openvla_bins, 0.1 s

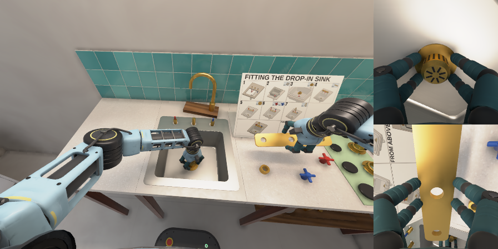R 400 54 524, 16 33 93, -1 94 -33, 44, tips 18 -28 130, 19 32 131, -19 32 131, -19 -29 131. L 26 198 717, 0 66 75, 86 -39 34, 41, tips 18 29 131, 19 -29 131, -19 -28 132, -19 28 131. Base. Head 4 49. Camera 1445, 0 -66 -75

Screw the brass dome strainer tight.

128 128 128 128 128 128 66 128 128 128 128 128 128 128 128 128 128 128 128 128 128 128 128 102 99 93 128 128 128 128 128 128 128 128 128 128 128 128 128 128 128 128 128
